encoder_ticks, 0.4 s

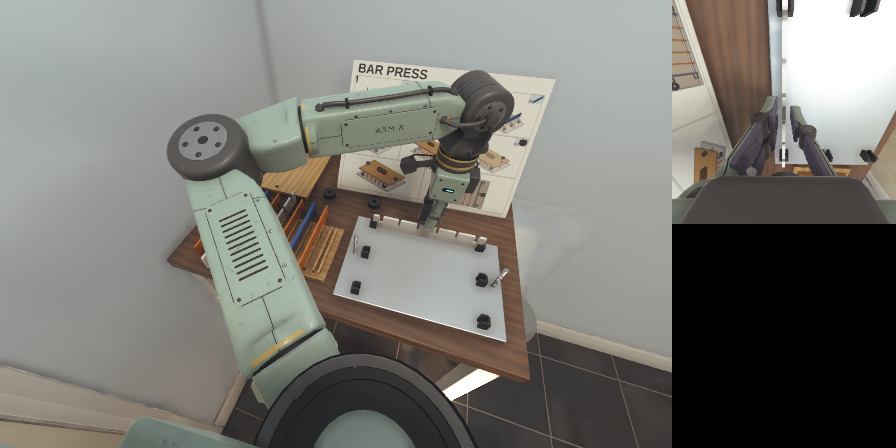R joints -48 102 78 116 -105 -95 23, 645 -83 913, 1 1 -100, -100 5 -1, 16. Torso joints 618. Base. Head 14 50. Camera 232 18 1343, 63 15 -76, 24 -97 0
1499,3206,2939,3365,851,963,2315,16,618,0,0,2048,2204,2612

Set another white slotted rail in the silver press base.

1403,3237,2890,3375,794,939,2227,16,618,0,0,2048,2204,2612
